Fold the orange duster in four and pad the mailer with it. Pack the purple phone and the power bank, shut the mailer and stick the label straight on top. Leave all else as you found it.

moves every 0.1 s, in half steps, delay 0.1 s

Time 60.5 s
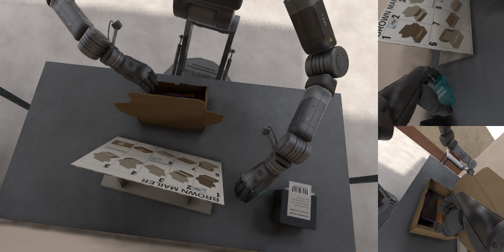C573 R463686349513599495594486468030t515525624i521569626m504570626r487570622l472572609e389643419 L555701259513593466592502539084t515501625i521401625m504401625r487408622l472406608e612654349

L474444607
L476444606
L477446602
L485464565
L494484525
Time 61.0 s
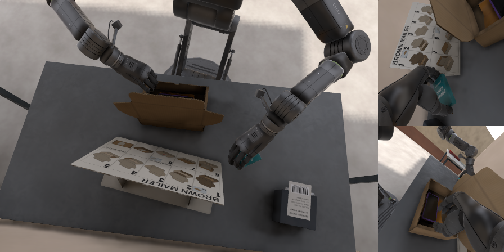C573 R463686349513599495594486468030t515525624i521569626m504570626r487570622l472572609e389643419 L548686287513593466592502539084t515501625i521401625m504401625r487408622l472406608e626647358

hold
hold
hold
L499498503
B499499501
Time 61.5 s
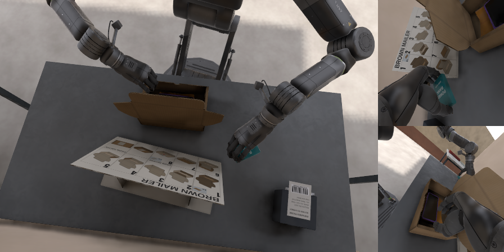C573 R463686349513599495594486468030t515525624i521569626m504570626r487570622l472572609e389643419 L548686288513593467592501539084t515501625i521401625m504401625r487408622l472406608e626647358

B493496505
B481490514
L498494507 B469483523
B458477531
B452473535
